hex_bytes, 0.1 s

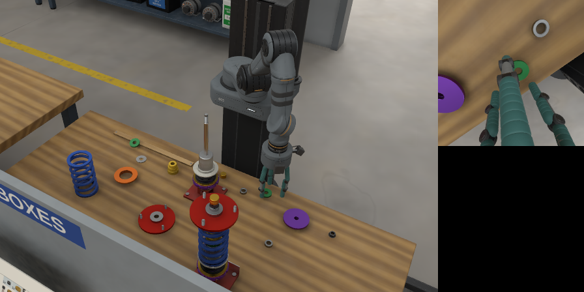R 212 1130 1092, 0 100 0, -89 0 46, 67. Base. Camera 1159, 2 65 76, 100 -2 0

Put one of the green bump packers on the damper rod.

7FF7FD82C800800800A2A800800800
